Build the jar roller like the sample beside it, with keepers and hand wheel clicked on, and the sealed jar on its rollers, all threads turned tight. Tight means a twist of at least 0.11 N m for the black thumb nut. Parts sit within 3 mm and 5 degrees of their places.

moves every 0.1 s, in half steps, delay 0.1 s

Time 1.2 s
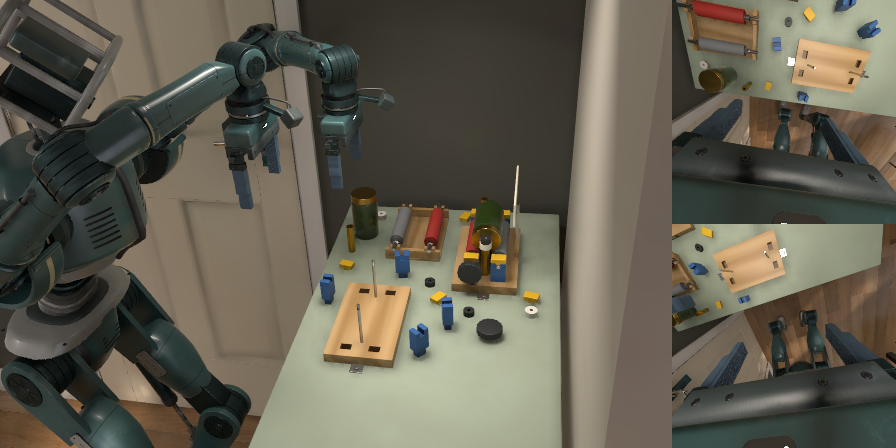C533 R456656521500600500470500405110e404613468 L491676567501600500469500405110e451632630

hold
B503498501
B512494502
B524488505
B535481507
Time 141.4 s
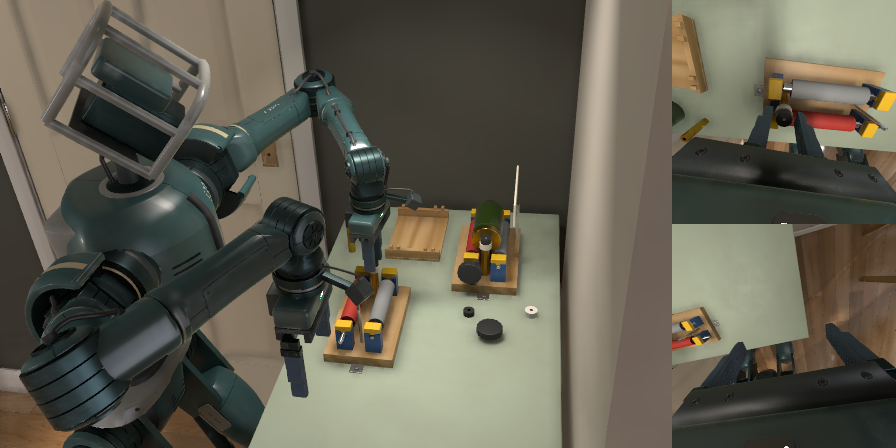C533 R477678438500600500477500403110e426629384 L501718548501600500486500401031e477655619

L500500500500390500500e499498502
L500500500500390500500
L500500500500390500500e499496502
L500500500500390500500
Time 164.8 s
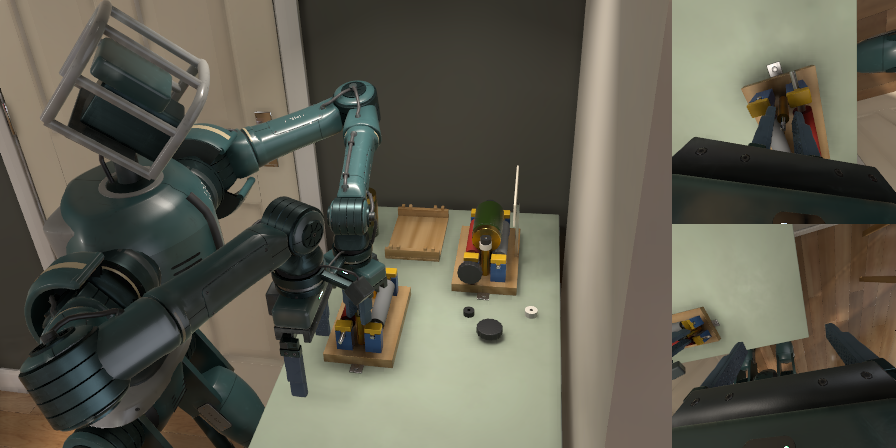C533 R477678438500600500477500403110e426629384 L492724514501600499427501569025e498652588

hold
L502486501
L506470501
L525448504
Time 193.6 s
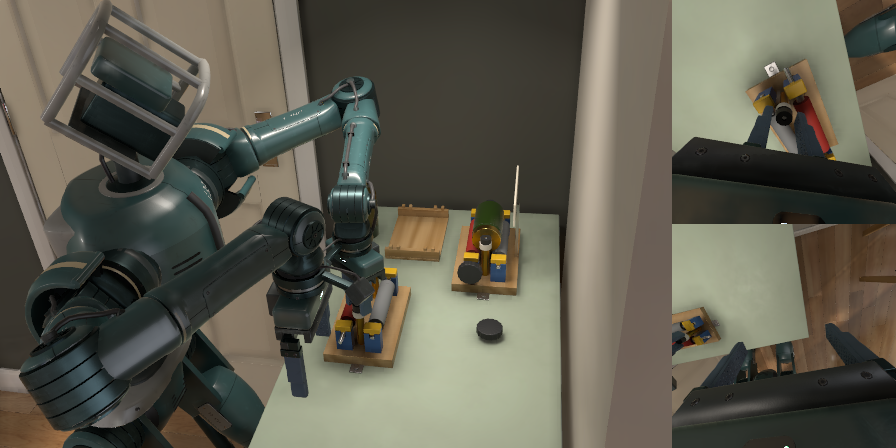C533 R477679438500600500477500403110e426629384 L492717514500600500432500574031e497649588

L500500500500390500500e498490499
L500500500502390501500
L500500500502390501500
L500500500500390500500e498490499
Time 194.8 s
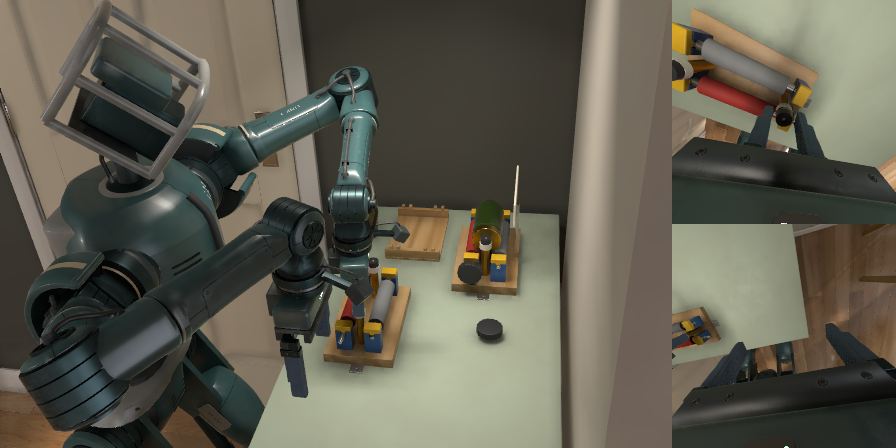C533 R477679438500600500477500403110e426629384 L492717514500600499518499402031e496643587

L500500500500390500500
L500500500500390500500e497488496
L500500500500398500500
L500500500500436500500
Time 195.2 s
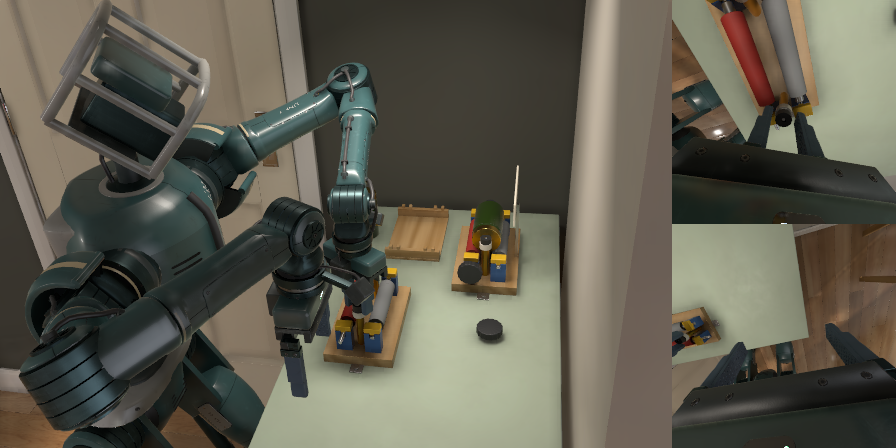C533 R477678438500600500477500403110e426629384 L492717514500600500584500446031e496641586

hold
hold
L500500500500500500484
hold
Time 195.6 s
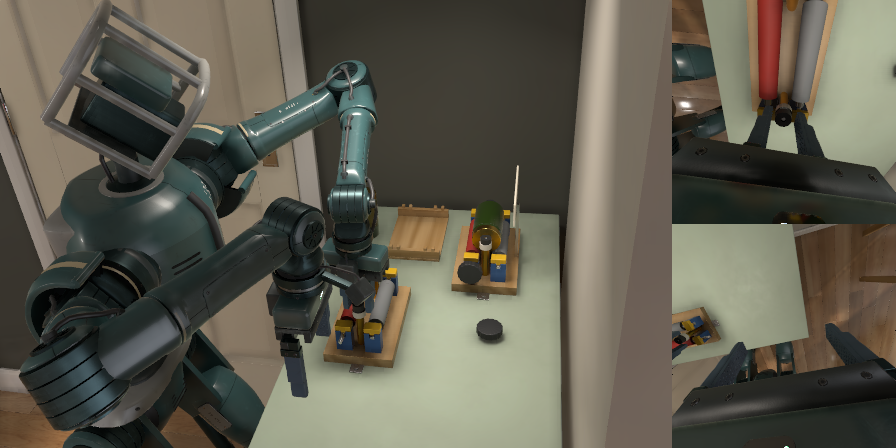C533 R477679438500600500477500403110e426629384 L492717514500600500593500463031e496641586

hold
hold
L500500500500500500493
hold
L500500500500508500500
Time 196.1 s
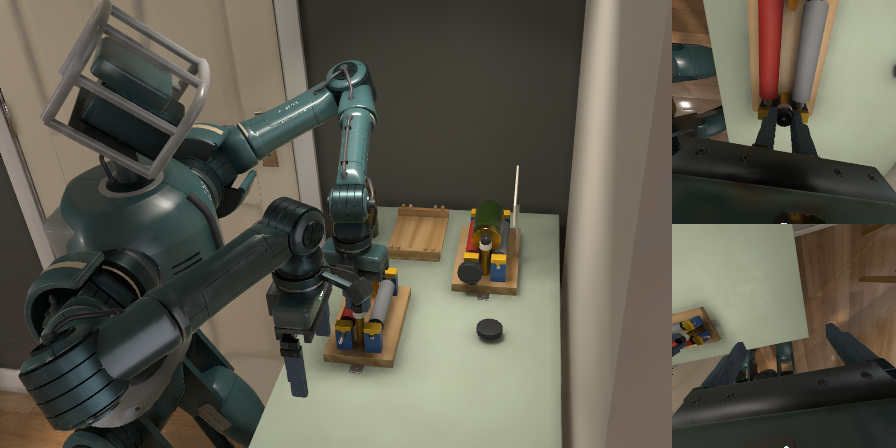C533 R477679438500600500477500403110e426629384 L492717514500600500593500463020e496641586

L500500500500546500500
L500500500500588500500e501504498
L500500500500606500500
L500500500500608500500
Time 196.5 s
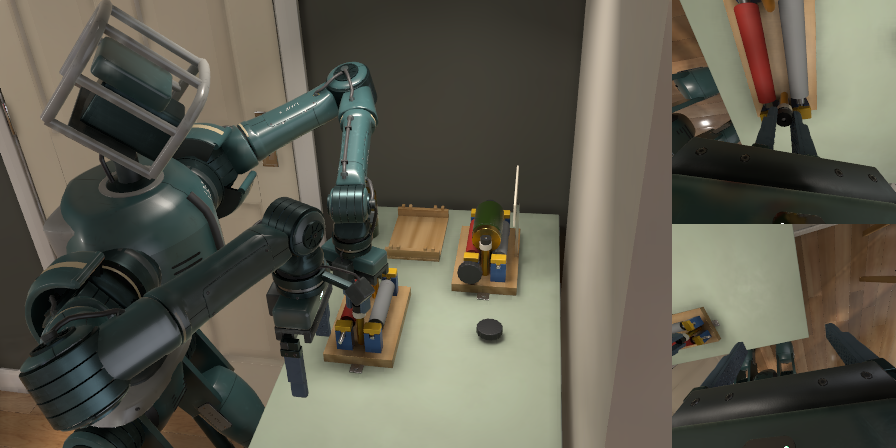C533 R477679438500600500477500403110e426629384 L492717514500600500575500434020e496642587

L500500500500610500500e503510504
L500500500500610500500
L500500500500610500500
L500500500499610502500e501508503
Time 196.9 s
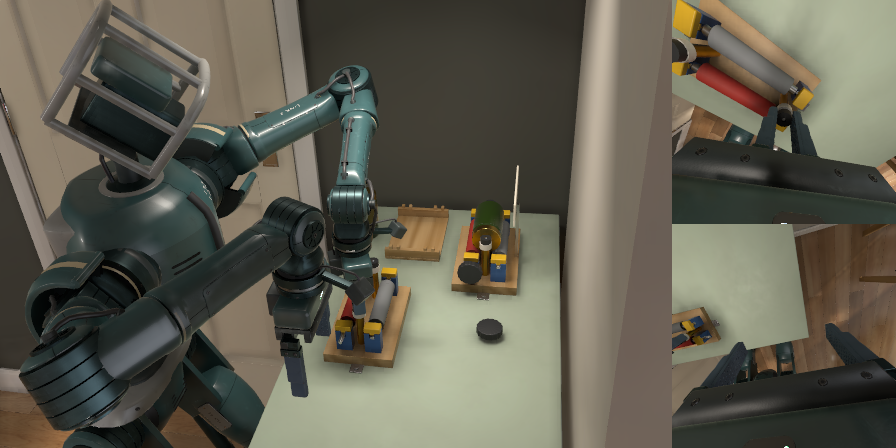C533 R477678438500600500477500403110e426629384 L492717514500600500503500400020e497644587

L500500500499610502500
L499500502500610500500
L501498503500610500500e500506504
L501498503499610502500
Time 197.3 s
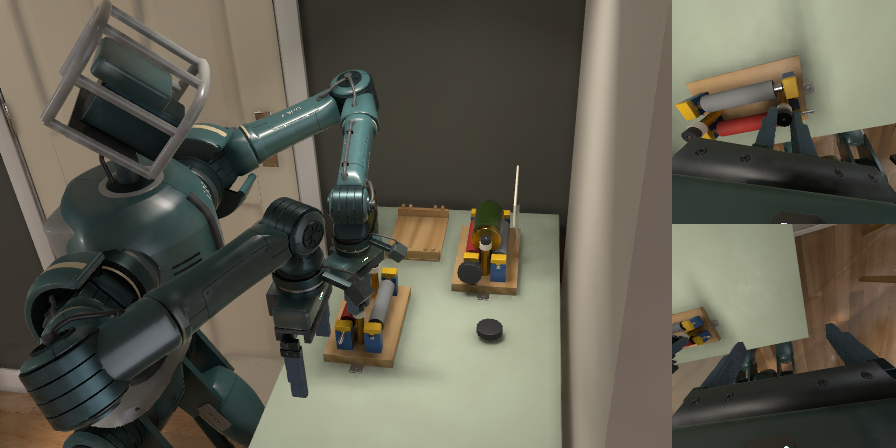C533 R477679438500600500477500403110e425629384 L492717514500600500422500438020e497646587

L501498503500610500500e500504504
L501498503500610500500
L501498503500610500500
L501498503500610500500e500504504
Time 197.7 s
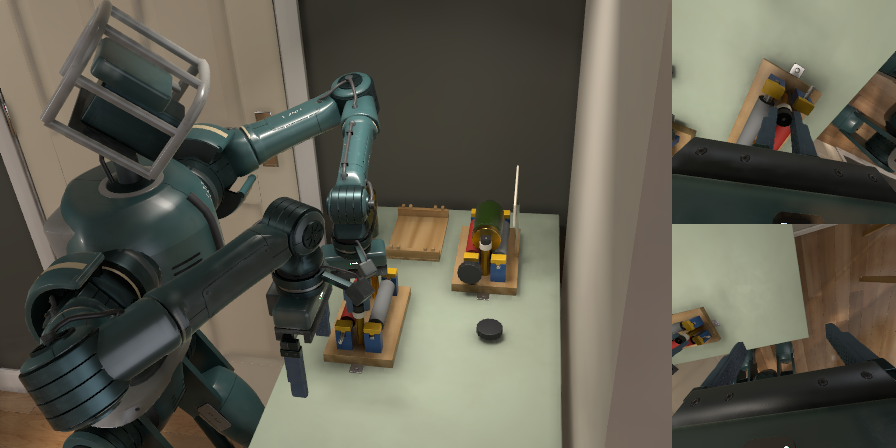C533 R477678438500600500477500403110e425629384 L492717514500600500400500505020e497648588

L501498503500610500500
L502498501500610500500
L502498501499610502500e500506500
L502498501500610500500
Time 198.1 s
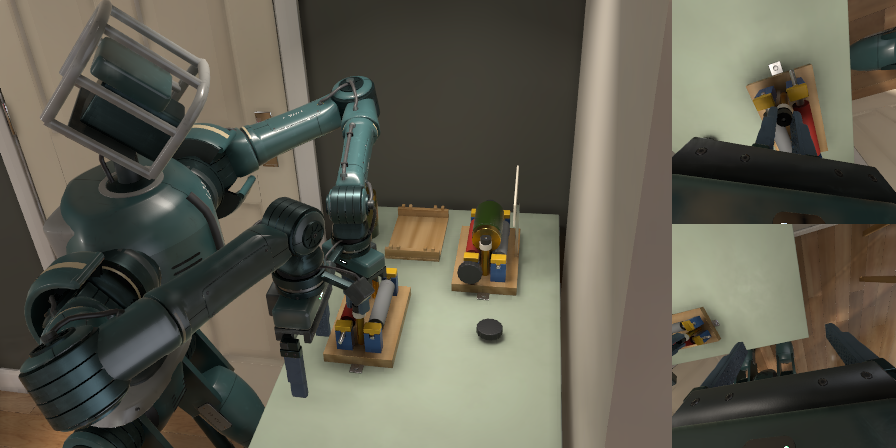C533 R477679438500600500477500403110e426629384 L492717514501600499444501583020e498650588

L502498501500608500500
L502498501500610500500e500502500
L502498501500610500500
L502498501500610500500
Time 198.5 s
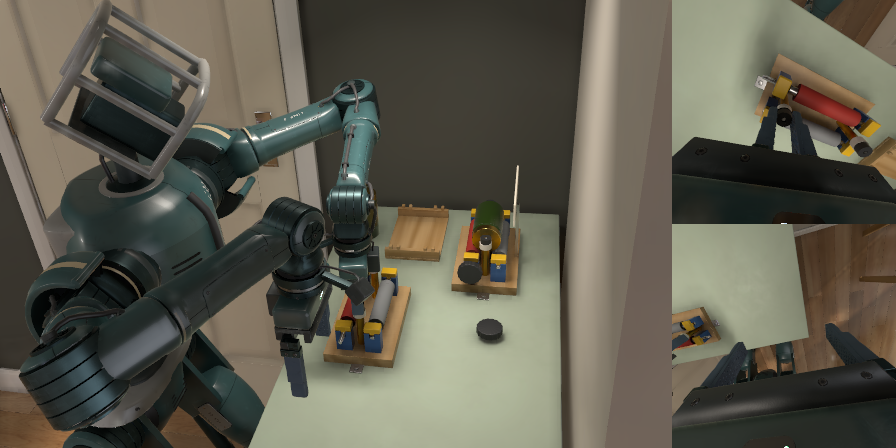C533 R477678438500600500477500403110e426629384 L492717514500600499513501599020e498651589

L502498501500610500500e500502500
L502498501500610500500
L502498501500610500500
L503498499500602500500
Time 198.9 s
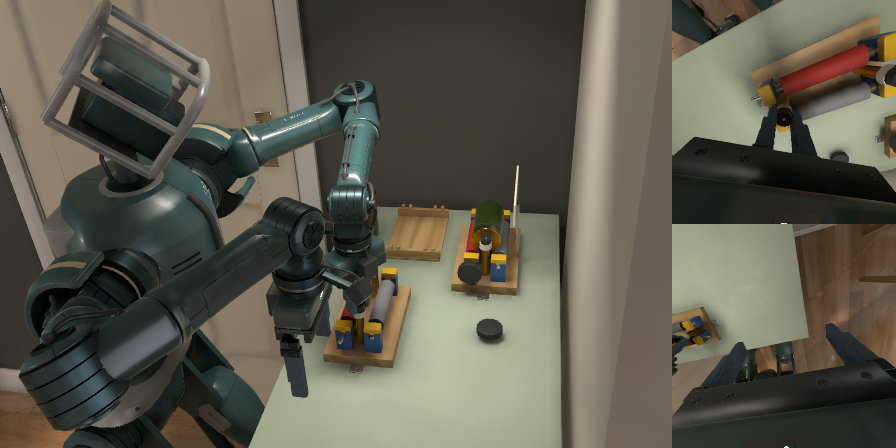C533 R477679438500600500477500403110e426629384 L492718514500600499587501549020e498653589

L503498499501564498500e501496498
hold
L502498501501504498500
hold
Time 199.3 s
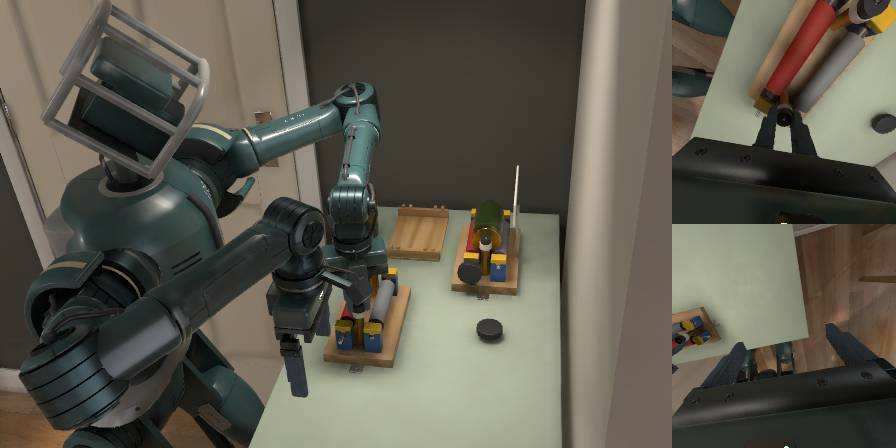C533 R477678438500600500477500403110e426629384 L492718514500600500599500512020e498652589

hold
L503498499500500500511
hold
L500498500501498498500
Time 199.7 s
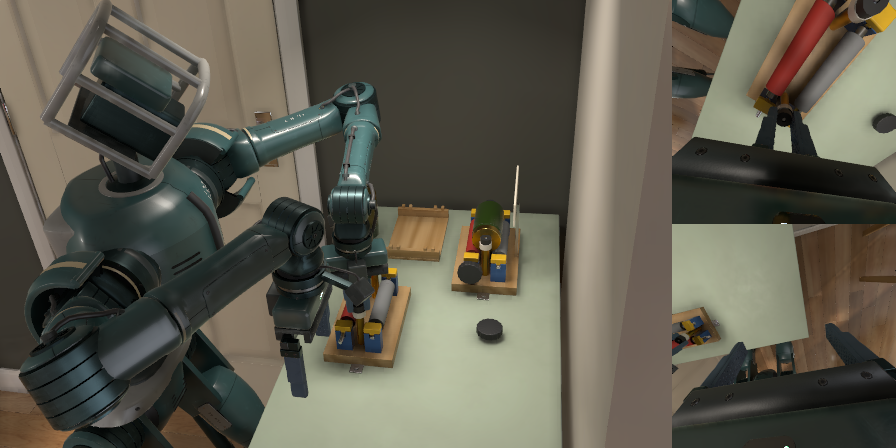C533 R477678438500600500477500403110e426629384 L493717514499600500599501512026e498652589

hold
L500500500500492500500
L500500500500454500500
L500502500500414500500
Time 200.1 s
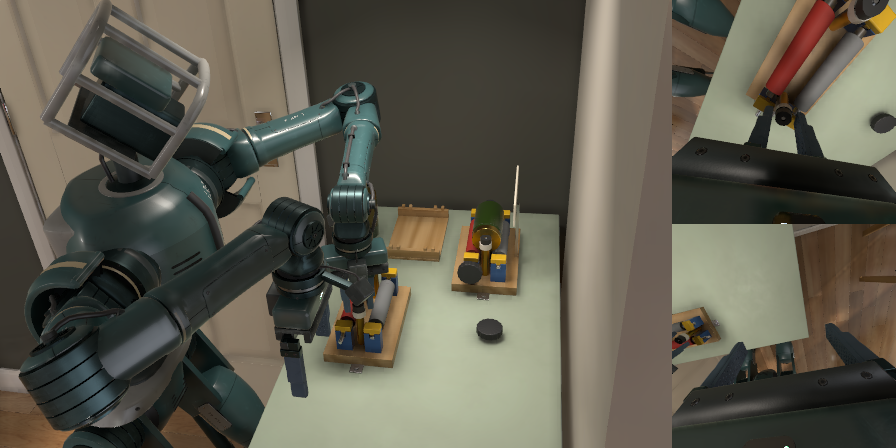C533 R477679438500600500477500403110e426629384 L493717514500600500598500519031e498652589

L500502500500394500500e499496497
L500500500500390500500
L500498500501390498500e499490497
L500500500500390500500
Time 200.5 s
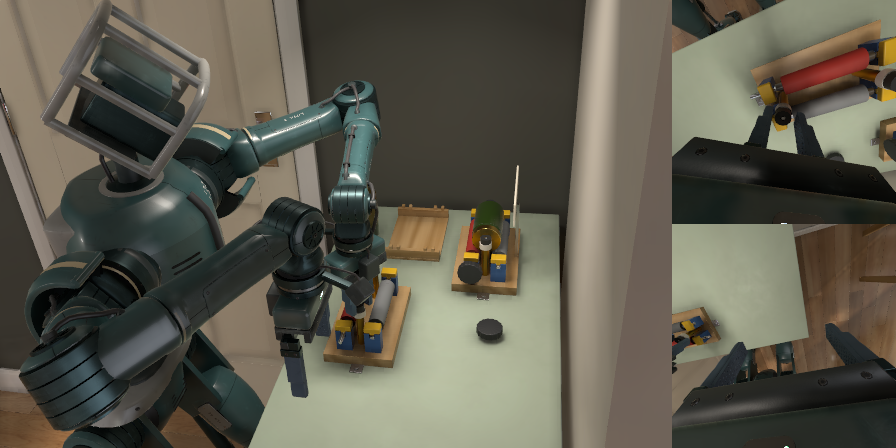C533 R477679438500600500477500403110e426629384 L493717514500600500556500583031e498651589

L498500499500390500500
L500500500500390500500e498488499
L500500500500390500500
L500500500502390501500
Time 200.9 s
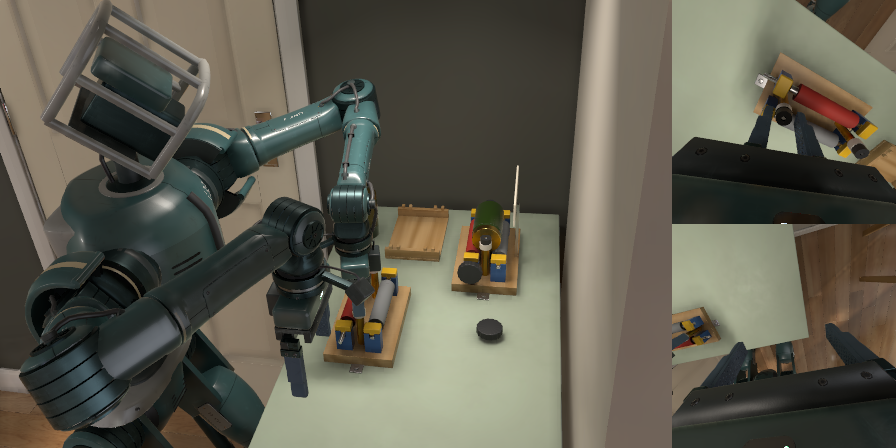C533 R477679438500600500477500403110e426629384 L493717514500600499487501599031e497650589

L500500500502390501500
L500500500500390500500e498490499
L500500500500390500500
L500500500500390500500
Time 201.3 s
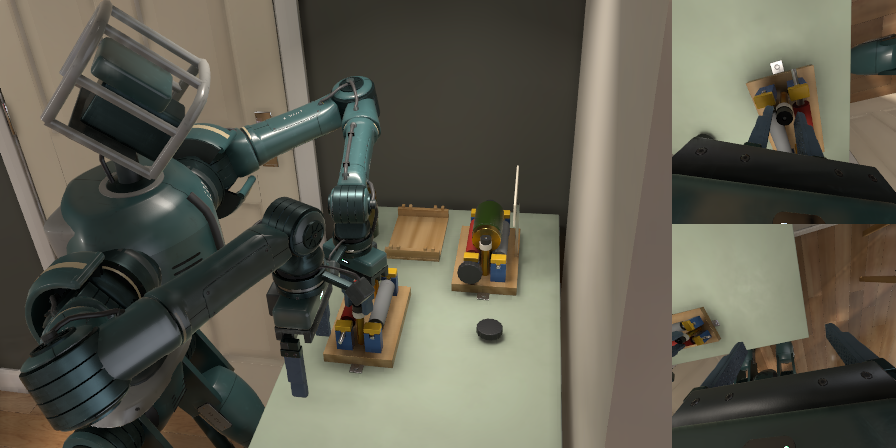C533 R477679438500600500477500403110e426629384 L493717514500600500418500558031e497649588

L500500500500390500500e498490499
L500500500502390501500
L500500500502390501500
L500500500500390500500
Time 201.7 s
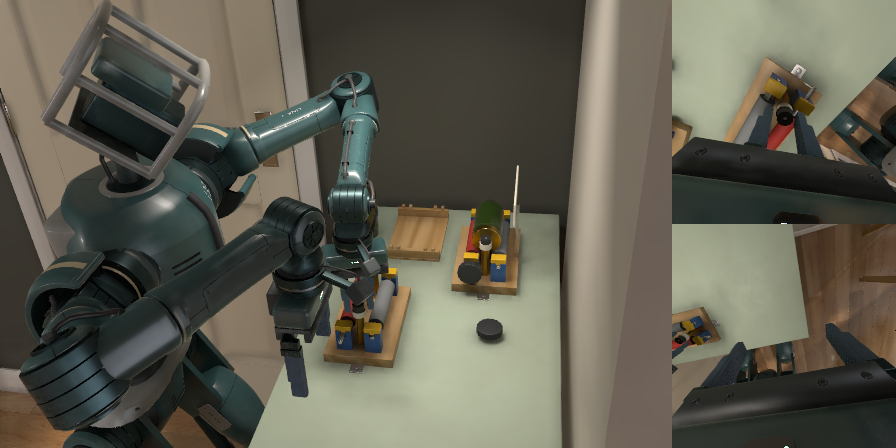C533 R477678438500600500477500403110e426629384 L492717514500600500402500479031e497647588

L500500500501390498500e498488499
L500500500500390500500
L500498500500390500500
L500500500500390500500e498488499
